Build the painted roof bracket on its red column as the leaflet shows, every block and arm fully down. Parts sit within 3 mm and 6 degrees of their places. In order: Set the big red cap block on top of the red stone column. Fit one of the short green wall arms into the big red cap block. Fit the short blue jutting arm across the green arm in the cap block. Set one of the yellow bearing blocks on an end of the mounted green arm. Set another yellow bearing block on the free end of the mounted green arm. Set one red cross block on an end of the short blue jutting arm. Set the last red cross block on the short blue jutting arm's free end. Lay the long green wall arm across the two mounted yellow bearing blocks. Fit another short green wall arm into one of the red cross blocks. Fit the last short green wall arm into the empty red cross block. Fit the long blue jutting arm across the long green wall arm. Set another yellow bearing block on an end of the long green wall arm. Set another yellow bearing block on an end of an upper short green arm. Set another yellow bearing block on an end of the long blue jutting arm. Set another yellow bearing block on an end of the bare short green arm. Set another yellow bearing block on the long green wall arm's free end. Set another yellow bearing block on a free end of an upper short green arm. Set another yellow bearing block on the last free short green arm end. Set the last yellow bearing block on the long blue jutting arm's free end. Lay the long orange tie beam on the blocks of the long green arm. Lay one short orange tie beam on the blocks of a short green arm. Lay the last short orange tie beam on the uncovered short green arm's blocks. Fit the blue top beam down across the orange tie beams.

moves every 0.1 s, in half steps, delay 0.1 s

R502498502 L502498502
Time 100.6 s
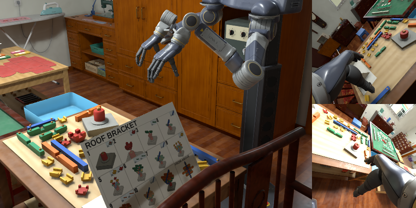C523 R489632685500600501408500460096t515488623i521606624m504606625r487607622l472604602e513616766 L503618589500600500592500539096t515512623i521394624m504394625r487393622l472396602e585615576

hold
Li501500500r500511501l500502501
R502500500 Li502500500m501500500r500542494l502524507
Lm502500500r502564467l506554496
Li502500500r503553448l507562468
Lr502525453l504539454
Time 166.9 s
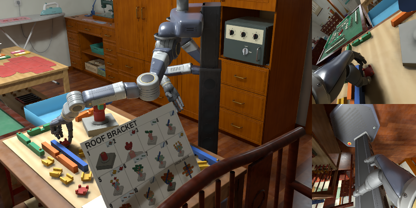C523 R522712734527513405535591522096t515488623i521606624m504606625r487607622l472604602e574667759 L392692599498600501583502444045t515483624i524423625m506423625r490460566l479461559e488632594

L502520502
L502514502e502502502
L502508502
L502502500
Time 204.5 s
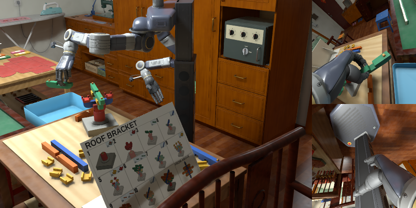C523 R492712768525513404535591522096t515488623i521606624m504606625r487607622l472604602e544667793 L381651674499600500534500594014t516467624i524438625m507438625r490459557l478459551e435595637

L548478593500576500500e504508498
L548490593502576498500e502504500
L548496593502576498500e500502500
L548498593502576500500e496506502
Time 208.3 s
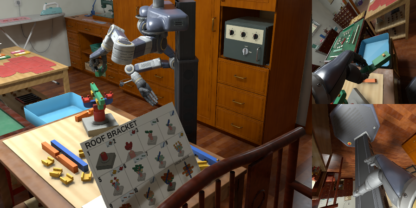C523 R485712757558513419526591533096t515488623i521606624m504606625r487607622l472604602e525667799 L423647699500600500598500481014t516468624i524438625m507439625r490457556l478458551e469601617

B498505579
L502498502 B499505579
B499505578
B498505575
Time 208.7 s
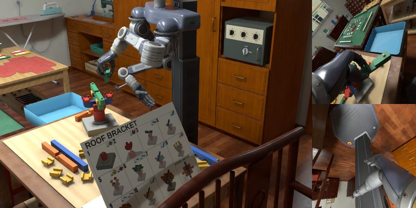C523 R483712749575513436517591538096t515488623i521606624m504606625r487607622l472604602e512667799 L436647677499600500600501505014t516468624i524438625m507439625r490457556l478458551e501601609

B498505571
B499505566
B499504559
B499503551
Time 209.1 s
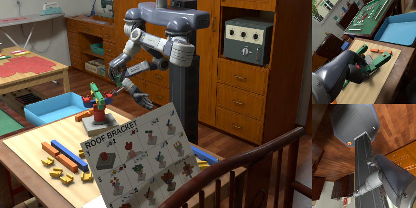C523 R483712742587513452509591541096t515488623i521606624m504606625r487607622l472604602e502667797 L452647661499600500597501525014t516468624i524438625m507439625r490457556l478458551e529601608

B499503543
B499503535
B499502525
B500501514
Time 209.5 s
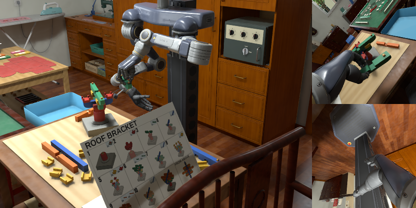C523 R484712738592513462504591541096t515488623i521606624m504606625r487607622l472604602e496667794 L462647655499600500593501536014t516468624i524438625m507439625r490457556l478458551e544601610

hold
hold
hold
hold
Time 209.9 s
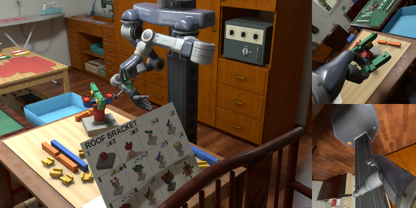C523 R484712738592513463504591541096t515488623i521606624m504606625r487607622l472604602e496667794 L462647654500600500593500536014t516468624i524438625m507439625r490457556l478458551e545601610

hold
L496494498
L488490495
L475482490
L465476482
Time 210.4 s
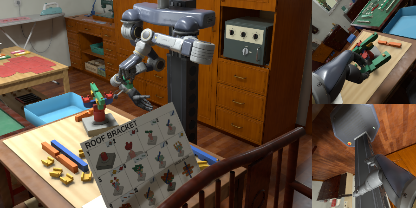C523 R484712738592513463504591541096t515488623i521606624m504606625r487607622l472604602e496667794 L460646653500600500593500536014t516468624i524438625m507439625r490457556l478458551e543600610

L450472475
L438474468e462488499
L425482461e454492499
L415488456e446498500
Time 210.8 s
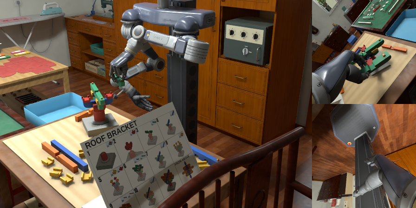C523 R484712738592513463504591541096t515488623i521606624m504606625r487607622l472604602e496667794 L448641647500600500593500536014t516468624i524438625m507439625r490457556l478458551e535598610

L409494452e440502502
L411498452e442504504
L419498457e446506506
L431498463e450506507
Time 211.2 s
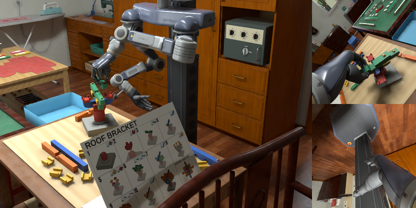C523 R484712738592513463504591541096t515488623i521606624m504606625r487607622l472604602e496667794 L429640636500600500593500536014t516468624i524438625m507439625r490457556l478458551e522599611

L446498472e460508507
L458500479e470506506
L471502484e478502505
L483506491
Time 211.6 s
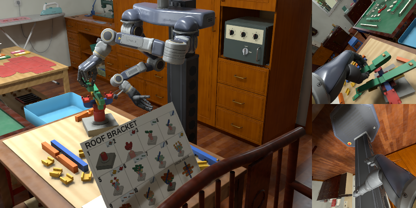C523 R484712738592513463504591541096t515488623i521606624m504606625r487607622l472604602e496667794 L417640630500600500593500536014t516468624i524438625m507439625r490457556l478458551e515600612

L494514496500500500500
L500520500
L500524502
L502524502
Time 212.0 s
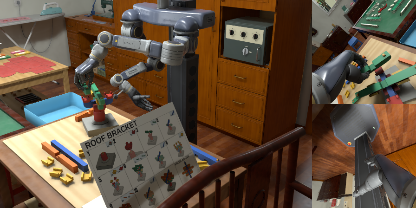C523 R484712738592513463504591541096t515488623i521606624m504606625r487607622l472604602e496667794 L415643629500600500593500536014t516468624i524438625m507439625r490457556l478458551e514601612

L502518502
L502512502
hold
hold
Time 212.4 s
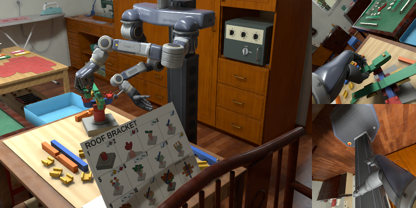C523 R484712738592513463504591541096t515488623i521606624m504606625r487607622l472604602e496667794 L415648629500600500593500536014t516468624i524438625m507439625r490457556l478458551e514604612

hold
hold
L502500500500502500500
L500502500498504500500
L500502502498506500500
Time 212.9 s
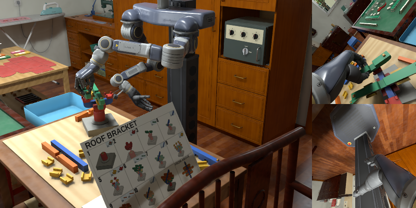C523 R484712738592513463504591541096t515488623i521606624m504606625r487607622l472604602e496667794 L415648628500600499594500535014t516468624i524438625m507439625r490457556l478458551e514604612

L500504504498506500500
L502502502
L502500502500502500500
L502500500500502500500
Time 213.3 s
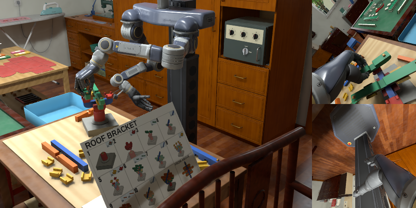C523 R484712738592513463504591541096t515488623i521606624m504606625r487607622l472604602e496667794 L415649629500600499595500532014t516468624i524438625m507439625r490457556l478458551e514605612

hold
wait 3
L500500502
L500508502498502502500
L502514502
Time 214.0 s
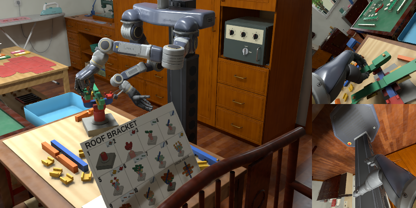C523 R484712738592513463504591541096t515488623i521606624m504606625r487607622l472604602e496667794 L415649628500600498595500531014t516468624i524438625m507439625r490457556l478458551e515606612

L502512502500500500500m498514493
L502510502
L502506502
L502502502
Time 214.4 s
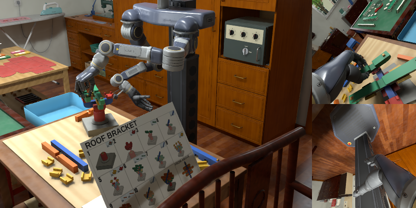C523 R484712738592513463504591541096t515488623i521606624m504606625r487607622l472604602e496667794 L415652629500600498595501531014t516468624i524438625m505439625r490457556l478458551e515607612

L500500500
Le500496500
hold
L502498502
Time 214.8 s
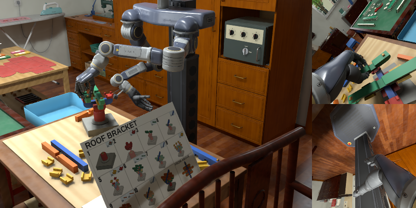C523 R484712738592513463504591541096t515488623i521606624m504606625r487607622l472604602e496667794 L415653628500600498595501531014t516468624i523438625m505439625r490457556l478458551e515607612

Lt501483494i499509497m500510495
Lt500494498i500503499m500503498
Lt500501500i500499500m500499500
Lt500502500i500498500m500498500
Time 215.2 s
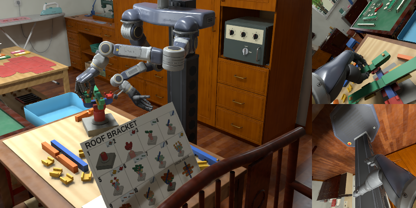C523 R484712738592513463504591541096t515488623i521606624m504606625r487607622l472604602e496667794 L415653628500600498595501531015t516469624i524438625m505439625r490457556l478458551e515607612

Lt500503500i500496500m500497500
Lt500504500i500496500m500496500
Lt500504500i500495500m500495500r500502504l500501504
Li500498500m501496500r500501504l500501503
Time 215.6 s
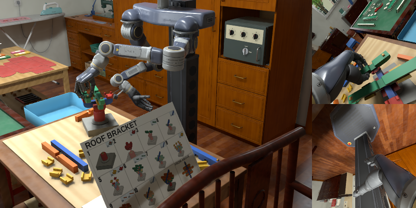C523 R484712738592513463504591541096t515488623i521606624m504606625r487607622l472604602e496667794 L415653628500600498595501531024t515473624i524433625m505435625r490457556l478458551e515607612

Li500499500r500502507l501502506
Ll500501503
Lr500500504
L502492502m501499500r500500502l500500502
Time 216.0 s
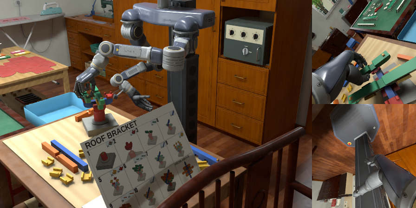C523 R484712738592513463504591541096t515488623i521606624m504606625r487607622l472604602e496667794 L415653628500600498595501531028t515475624i524432625m506432625r490459563l478461556e515607612

L502484502r500500502
L506470496
L509460487500498500500r500500502l501500502
L516452475500494500500e518476497
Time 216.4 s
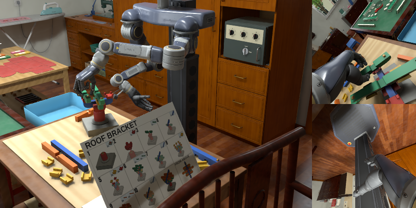C523 R484712738592513463504591541096t515488623i521606624m504606625r487607622l472604602e496667794 L416648628500600498595501531029t515475624i524432625m507431625r490459565l478461558e516604612

L527450462500492500500e526472496
L537462447500492500500e542484493
L546484435500490500500r500501500e548496493
L555512418502486500500e556512492
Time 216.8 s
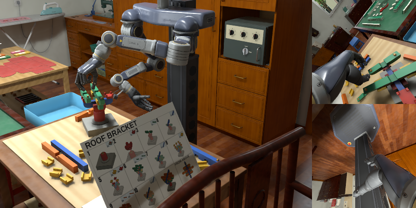C523 R484712738592513463504591541096t515488623i521606624m504606625r487607622l472604602e496667794 L422639618500600498593501537029t515475624i524432625m507431625r490459566l479461560e524601610

L560538408502484500500e566528494
Re500500500 L564562403502484500500e564542496
L564576405500484500500e558550500
L556584414500486500500e552552504
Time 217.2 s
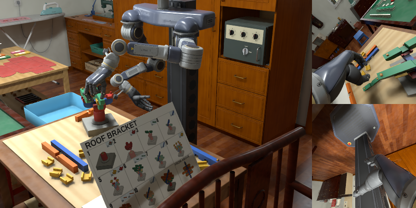C523 R484712738592513462504591541096t515488623i521606624m504606625r487607622l472604602e496667794 L435649597500600500588500547029t515475624i524432625m507431625r490460566l479461560e538609609

L547590429500488500500e536548506
L538588443500490500500
L529584458498492500500
L518572473
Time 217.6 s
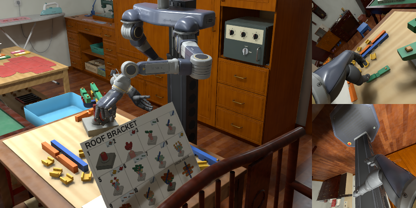C523 R484712738592513463504591541096t515488623i521606624m504606625r487607622l472604602e496667794 L444667583500600500584500554029t515475624i524432625m507431625r490460566l479461560e544617610

L513560485500496500500e507530508
L508542493500498500500e500516504
L502524500
L498510502
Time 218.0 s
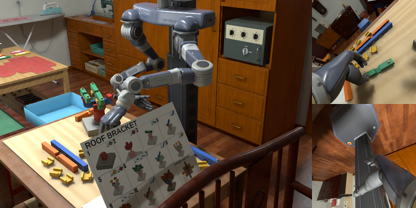C523 R484712738592513463504591541096t515488623i521606624m504606625r487607622l472604602e496667794 L447681579500600500583500556029t515475624i524432625m507431625r490460566l479461560e545625612

hold
hold
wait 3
L500496502
hold
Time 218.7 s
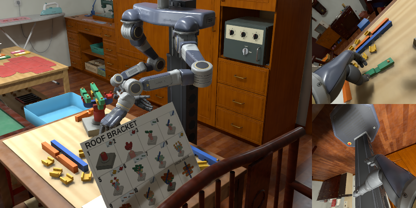C523 R484712738592513463504591541096t515488623i521606624m504606625r487607622l472604602e496667794 L447682579500600500583500556029t515475624i524432625m507431625r490460566l479461560e545625612

hold
hold
L502506502
L500516504
L500528502
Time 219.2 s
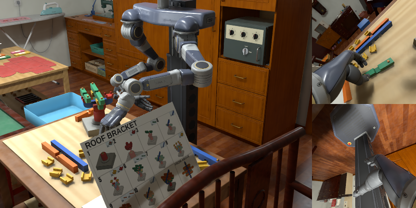C523 R484712738592513463504591541096t515488623i521606624m504606625r487607622l472604602e496667794 L447683579500600500583500556029t515475624i524432625m507431625r490460566l479461560e545626612

L500534502
L500532502
L502528502
L500522504
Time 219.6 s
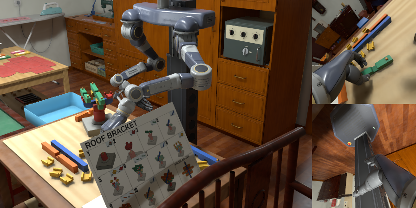C523 R484712738592513463504591541096t515488623i521606624m504606625r487607622l472604602e496667794 L447690579500600500583500556029t515475624i524432625m507431625r490460566l479461560e544630613

L500514502
L500508502
hold
hold
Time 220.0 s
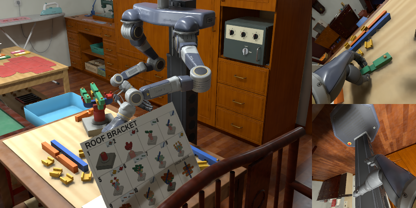C523 R484712738592513463504591541096t515488623i521606624m504606625r487607622l472604602e496667794 L447693579500600500583500556029t515475624i524432625m507431625r490460566l479461560e544631614

hold
Lt500496500i500503500m500504500
hold
Lt500496500i500504500
Lt499496500i500504500m500504500
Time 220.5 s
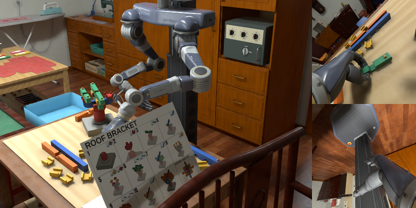C523 R484712738592513463504591541096t515488623i521606624m504606625r487607622l472604602e496667794 L447693579500600500583500556022t516471624i524435625m507435625r490460566l479461560e544631614

Lt499496500m500504500
Li500504500
Lt500500499i500499500m499500500
Lt501491497i499504499m499504498r500500498l500500499
Lt502481493i499508497m499508496r500500497l500500497
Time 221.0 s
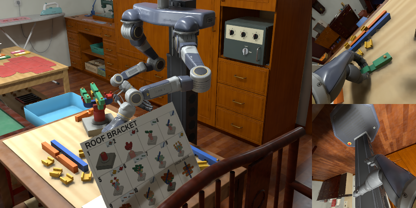C523 R484712738592513463504591541096t515488623i521606624m504606625r487607622l472604602e496667794 L447693579500600500583500556018t515470624i524437625m506437625r490460566l479461560e544631614

Lt503475491i498512496m500511495
L500494502r500500497
L500486502t502478492r500500497l501499498
L500470502l501499498e502480494
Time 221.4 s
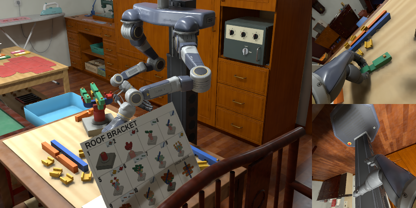C523 R484712738592513463504591541096t515488623i521606624m504606625r487607622l472604602e496667794 L447693579500600500583500556015t515467623i523438625m507438624r490460563l479461557e544631614

L502452502r500500497l501499498e505470492
L502434504r500500497l500500498e505466492
L500418504e503462492
L500410502r500499497l500500498e503456492
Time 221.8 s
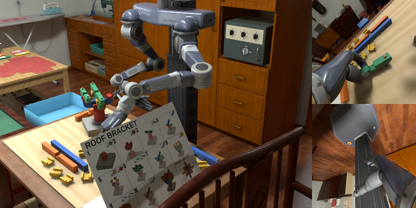C523 R484712738592513463504591541096t515488623i521606624m504606625r487607622l472604602e496667794 L447681579500600500583500556015t515467623i523438625m507438624r490460559l479460554e545623612

L500408502e501454492
L500406504e502454494
L500406502r499499499l500499499e496452494
L498406506e496452496
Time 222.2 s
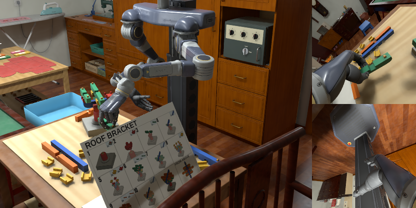C523 R484712738592513463504591541096t515488623i521606624m504606625r487607622l472604602e496667794 L447661579500600500583500556015t515467623i523438625m507438624r491459557l479459552e546613610

L497406516500502500500e494454496
L498410528r500498499l500499499e498452500
L497420542500504500500
L496434558500506500500
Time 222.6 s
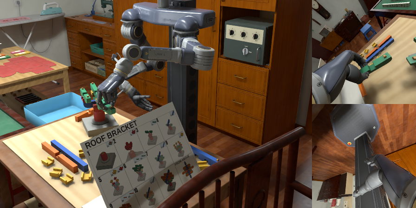C523 R484712738592513463504591541096t515488623i521606624m504606625r487607622l472604602e496667794 L447642583500600500583500555015t515467623i523438625m507438624r490458556l478458551e545603610

L493452575500508500500
L492472589500510500500
L489486605500512500500e494478502
L488496615502512500500
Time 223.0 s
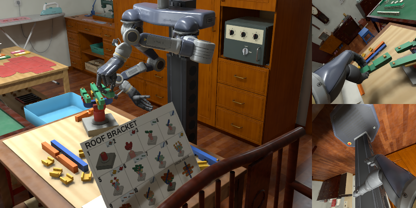C523 R484712738592513463504591541096t515488623i521606624m504606625r487607622l472604602e496667794 L445633597499600499586501551015t515467623i523438625m507438624r490457556l478458551e545600611

L488498619502512498500
L489498611500512498500
L491500599500512500500e472484500
L494500583502510500500e474486500
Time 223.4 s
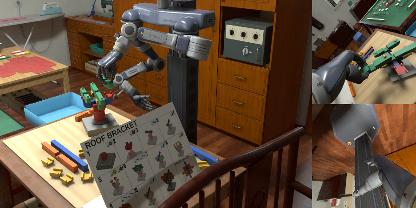C523 R484712738592513463504591541096t515488623i521606624m504606625r487607622l472604602e496667794 L442633624500600499591500542015t515467623i523438625m507438624r490457556l478458551e539595611

L494500567502508500500e472500498
L495506548e472520496
L498516532500504500500e478530496
L499528520
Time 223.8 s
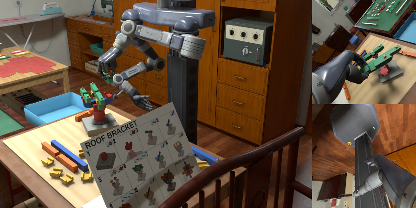C523 R484712738592513463504591541096t515488623i521606624m504606625r487607622l472604602e496667794 L441634637500600500593500537015t515467623i523438625m507438624r490457556l478458551e534598610

L501542510
L500546504
L502544502
L502536502
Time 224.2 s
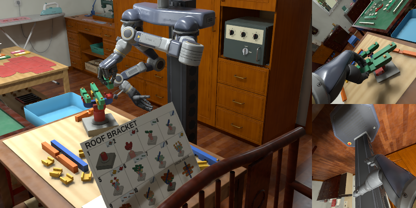C523 R484712738592513463504591541096t515488623i521606624m504606625r487607622l472604602e496667794 L441643639500600500593500536015t515467623i523438625m507438624r490457556l478458551e533603609

L500522502
L500512502e502498500
Le502494500
hold
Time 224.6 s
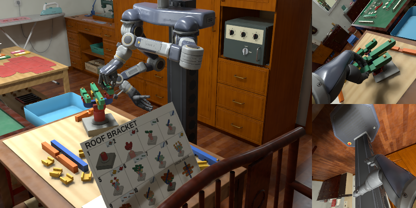C523 R484712738592513463504591541096t515488623i521606624m504606625r487607622l472604602e496667794 L441648639500600500593500536015t515467623i523438625m507438624r490457556l478458551e534604609

hold
hold
hold
L502500502500500504500
L504502502502500506500
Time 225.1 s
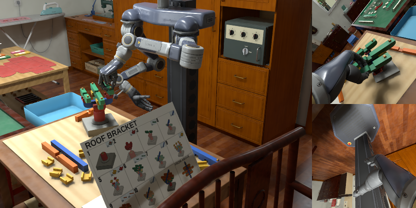C523 R484712738592513463504591541096t515488623i521606624m504606625r487607622l472604602e496667794 L441648639499600500593501536015t515467623i523438625m507438624r490457556l478458551e534605609

L504504502502500506500
L502504502
L502510502500500502500t501479493i499512496m499511496
L500516502
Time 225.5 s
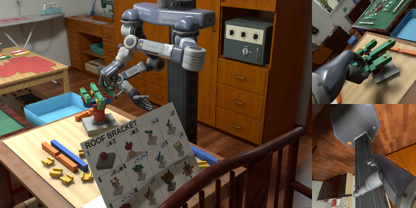C523 R484712738592513463504591541096t515488623i521606624m504606625r487607622l472604602e496667794 L441649639496600501593503536015t515467624i523438625m507438624r490457556l478458551e536607609

L500514502
L500510502
L502506502
L502502502
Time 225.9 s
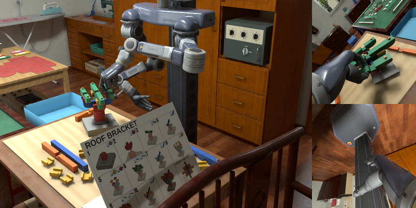C523 R484712738592513463504591541096t515488623i521606624m504606625r487607622l472604602e496667794 L441652639496600501593503536015t514468624i524438625m507438625r490457556l478458551e537609609

hold
L500500502
Lt503478491i498510496m499511495
hold
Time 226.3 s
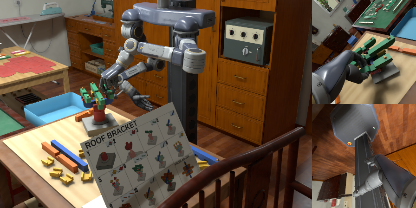C523 R484712738592513463504591541096t515488623i521606624m504606625r487607622l472604602e496667794 L441652639496600501593503536015t514468624i524438625m507438625r490457556l478458551e537609609

hold
hold
hold
Lt502484495i499508498m499508497
Lt500494499i499503499m500503499
